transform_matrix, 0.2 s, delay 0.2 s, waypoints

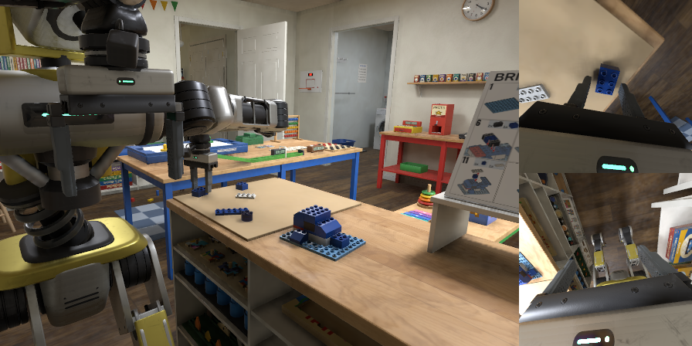R 278 20 1049, 0 0 -100, 0 -100 0, 110. L -301 440 833, 0 0 -100, -96 -30 0, 51. Base. Camera 676 -103 1144, -75 61 -23, 63 78 1
right matrix: 1.000 0.000 0.000 0.278 0.000 -1.000 0.000 0.020 0.000 0.000 -1.000 1.049; gripper: 0.110
left matrix: 0.296 -0.955 0.002 -0.301 -0.955 -0.296 0.001 0.440 0.000 -0.002 -1.000 0.833; gripper: 0.051
base: 0.000 0.000 0.000

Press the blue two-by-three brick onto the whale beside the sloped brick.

right matrix: 1.000 0.000 0.000 0.279 0.000 -1.000 0.001 0.020 0.000 -0.001 -1.000 1.049
left matrix: 0.300 -0.954 -0.001 -0.301 -0.954 -0.300 0.000 0.440 0.000 0.001 -1.000 0.827
base: -0.001 0.000 0.000
